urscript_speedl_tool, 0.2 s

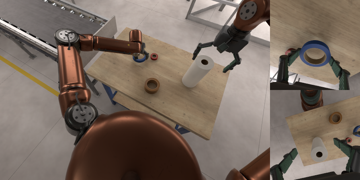R 361 485 369, 0 100 0, -86 0 51, 138. L 37 765 669, 12 94 32, -93 0 37, 111. Camera 817, 0 90 43, 100 0 0

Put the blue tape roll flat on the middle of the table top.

speedl(in_tool([0.000, 0.000, 0.000, 0.00, 0.00, 0.00]), a=5) # right
rq_move(0) # right
speedl(in_tool([-0.003, -0.001, -0.007, 0.00, 0.00, 0.00]), a=5) # left
rq_move(78) # left
